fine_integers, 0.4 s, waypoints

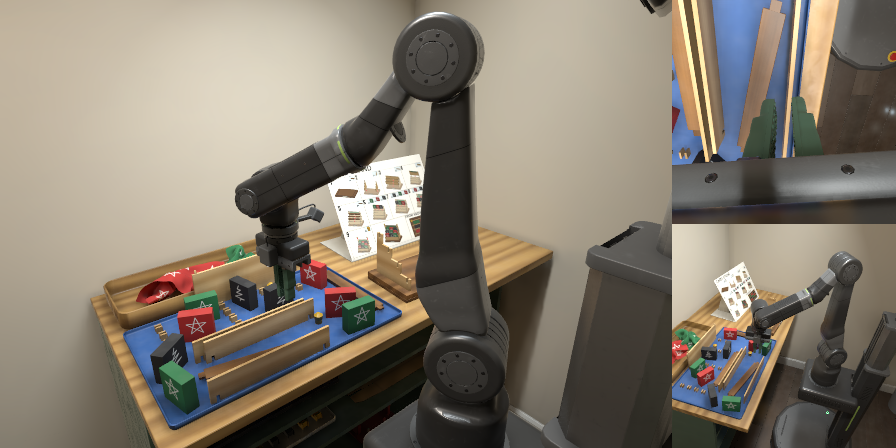R 408 121 174, 0 -1 -100, -99 -16 0, 13. Base. Camera -268 495 618, 75 -56 -36, -60 -80 -2
40828,12100,17360,23820,-20324,89,1261,0,0,0

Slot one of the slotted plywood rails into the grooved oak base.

39630,16773,16799,22218,-22150,34,1261,-3,9,6
